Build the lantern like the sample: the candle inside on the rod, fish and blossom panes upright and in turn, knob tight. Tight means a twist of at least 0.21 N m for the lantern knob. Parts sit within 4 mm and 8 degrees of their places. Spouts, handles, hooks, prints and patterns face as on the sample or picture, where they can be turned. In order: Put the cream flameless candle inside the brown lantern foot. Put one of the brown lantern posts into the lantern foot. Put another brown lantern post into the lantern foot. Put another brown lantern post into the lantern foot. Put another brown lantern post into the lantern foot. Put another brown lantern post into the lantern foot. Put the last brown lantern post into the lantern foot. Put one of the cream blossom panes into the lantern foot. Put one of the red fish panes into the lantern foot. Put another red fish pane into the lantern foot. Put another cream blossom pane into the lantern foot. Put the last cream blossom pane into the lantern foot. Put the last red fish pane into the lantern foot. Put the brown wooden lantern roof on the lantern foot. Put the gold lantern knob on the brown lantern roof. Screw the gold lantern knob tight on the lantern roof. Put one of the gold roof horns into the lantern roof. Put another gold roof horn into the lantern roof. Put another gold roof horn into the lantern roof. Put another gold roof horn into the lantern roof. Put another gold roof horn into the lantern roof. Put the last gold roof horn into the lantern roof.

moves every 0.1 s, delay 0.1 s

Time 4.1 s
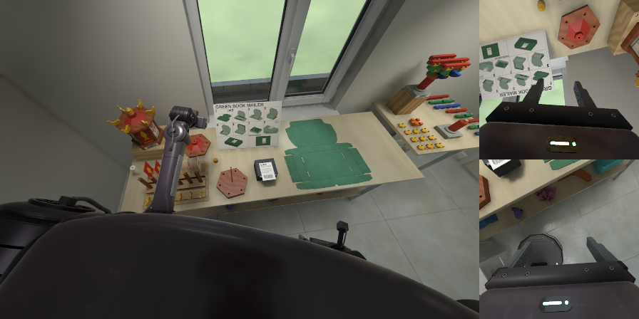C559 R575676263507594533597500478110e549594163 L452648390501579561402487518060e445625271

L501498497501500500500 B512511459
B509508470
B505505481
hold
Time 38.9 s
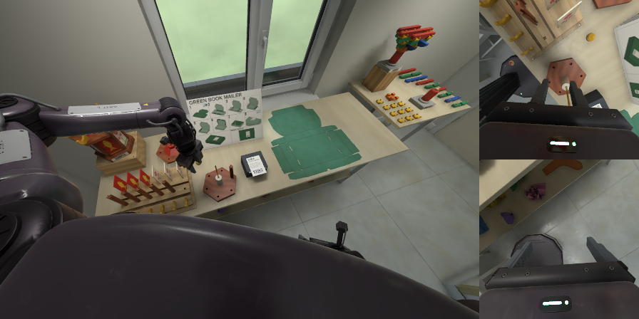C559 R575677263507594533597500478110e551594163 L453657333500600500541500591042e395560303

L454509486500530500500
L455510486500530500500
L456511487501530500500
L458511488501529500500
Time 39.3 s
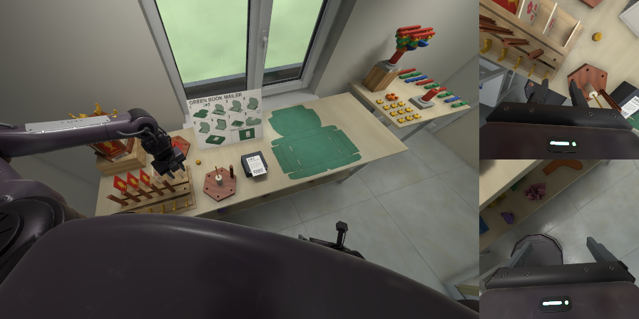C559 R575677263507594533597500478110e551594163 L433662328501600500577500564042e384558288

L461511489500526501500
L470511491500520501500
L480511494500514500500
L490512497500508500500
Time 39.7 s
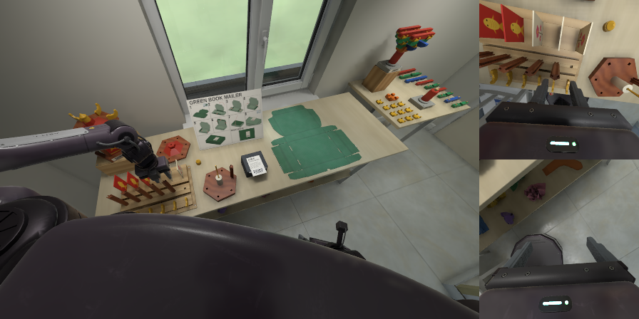C559 R576677264507594533597500478110e552595164 L419666324500600500593500536042e378557277

L498514499
L501516499
L501517499
L501517499
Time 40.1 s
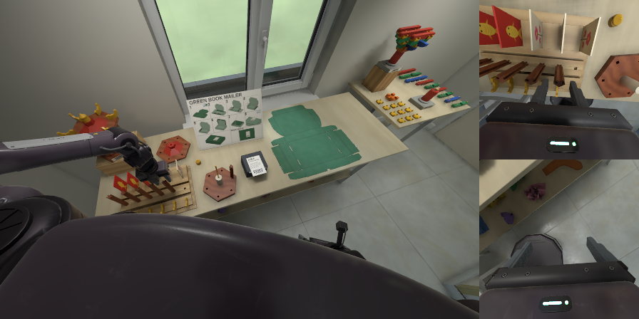C559 R576677264507594533597500478110e551595163 L416674324500600500595500530042e379558278

L501514499
L500508498
hold
L501499499
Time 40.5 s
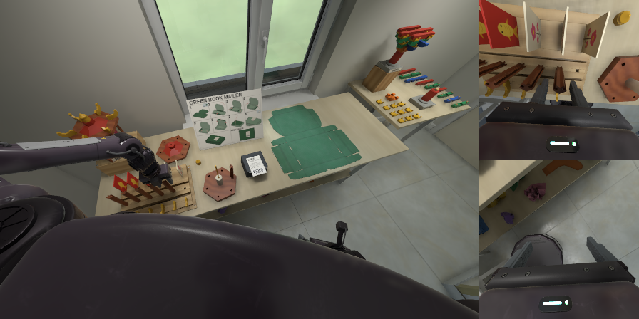C559 R576677264507594533597500478110e551594163 L416679323500600500595500530042e380560281

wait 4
L502499499
hold
hold
hold
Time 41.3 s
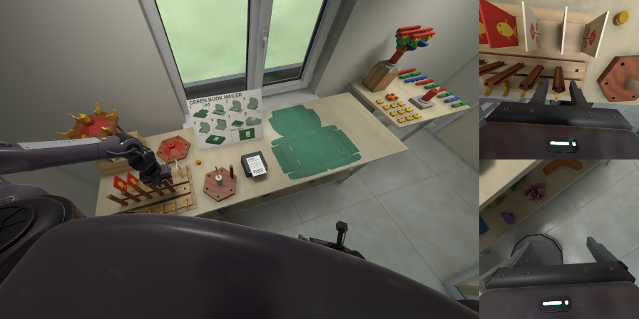C559 R576677264507594533597500478110e551595163 L416679323500600500595500530042e380560281

L500499499500500500460
L500499499500500500460
L501499499500500500460
L501499499
hold
L500499499501500500473
hold
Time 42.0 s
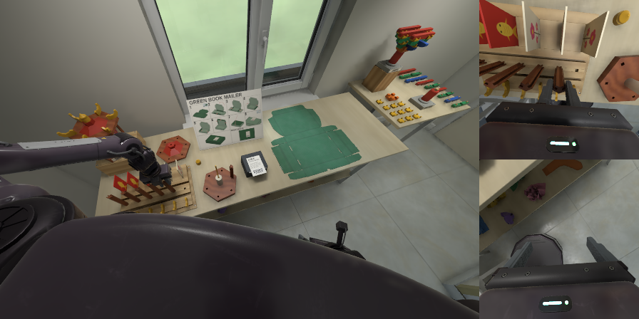C559 R576677264507594533597500478110e551595163 L416679323500600500595500530024e380560281

L501499499
hold
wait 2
L501499500500500500500
hold
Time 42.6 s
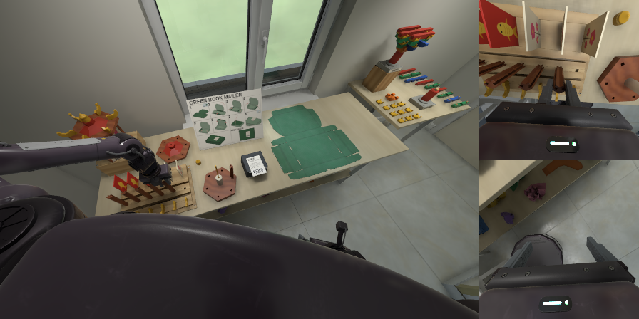C559 R576677264507594533597500478110e551595163 L416679323500600500595500530024e380560281

hold
hold
L501489499
L501479499
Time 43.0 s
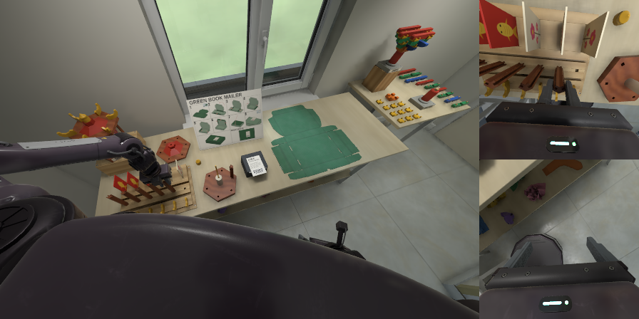C559 R576677264507594533597500478110e551595163 L416679324500600500595500530024e380560281

L502479498
L505482497500499500500
L516487493500496500500
L530490491500492500500
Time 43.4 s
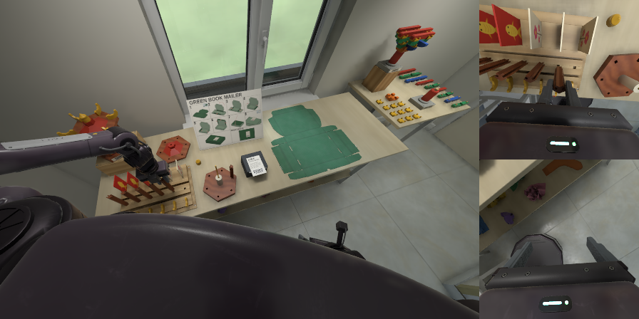C559 R576677264507594533597500478110e551595164 L417671323500600500595500530024e378558277

L545492488500489500500e509501521
L556494487500486500500
L561495490500484500500
L562496492499484500500
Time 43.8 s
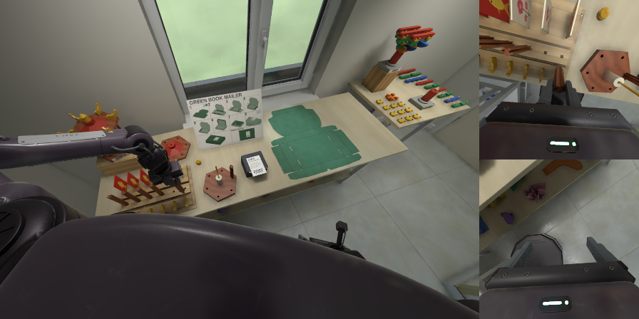C559 R576677264507594533597500478110e552595164 L435668319500600501589499545024e382559285

L563496497499484500500
L563498501500483500500e544512546
L563499506500483500500
L561499511500484500500
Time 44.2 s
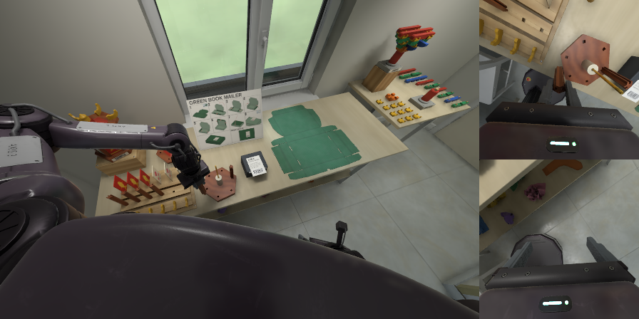C559 R575677264507594533597500478110e551595163 L462667318500600500575500566024e398564305

L555500513500485499500
L547503513501487499500
L532505509500491500500
L518507506500495500500
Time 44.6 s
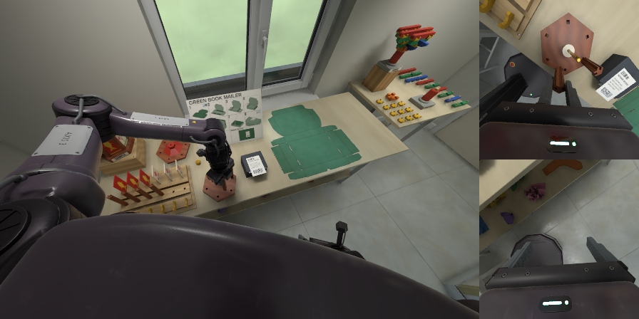C559 R575677263507594533597500478110e551594163 L486667323500600500559500581024e418570317

L507511503
L501514500
L499509499
hold
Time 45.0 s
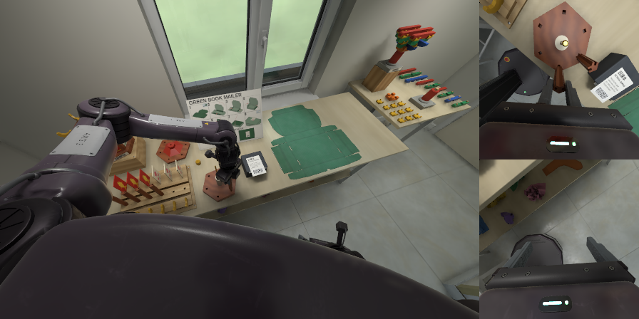C559 R575677263507594533597500478110e551594163 L491672325500600500555500583024e424573318

hold
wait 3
L499499499
hold
L499500499
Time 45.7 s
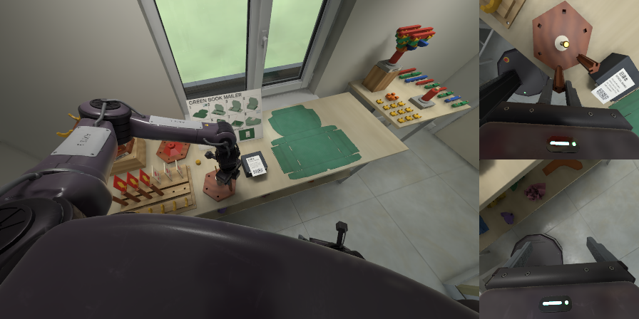C559 R575677263507594533597500478110e551594163 L491673325500600500555500583024e424573318

hold
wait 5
L500500499501500500500
L500501499
L500502499
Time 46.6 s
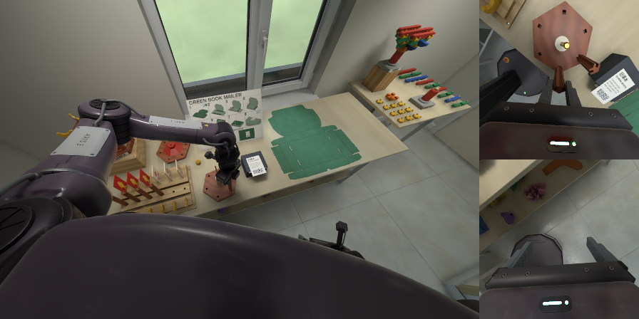C559 R575677263507594533597500478110e551594163 L491673325500600500555499583024e424573318

L499503500
L499504500
L500504499
L500504499
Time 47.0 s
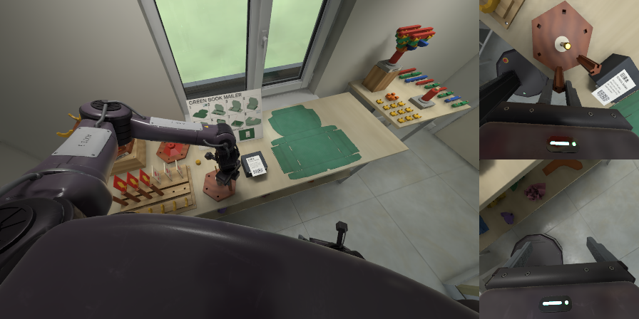C559 R575677263507594533597500478110e551594163 L491675325500600501555499583024e424574318

L500505499e503500501
L500506499
L500507500
L500508500500500500500
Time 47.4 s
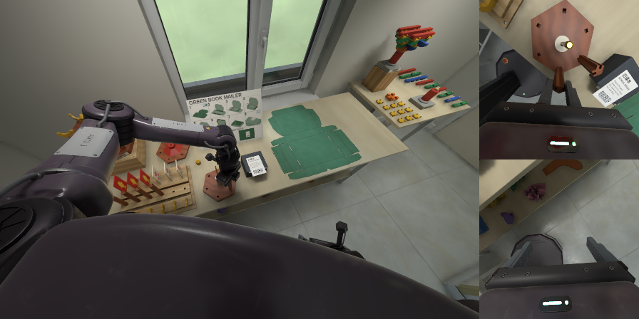C559 R575677263507594533597500478110e551594163 L491676325500600501555499583024e425574319

L499508499
L499508499
L499509499
L499509499
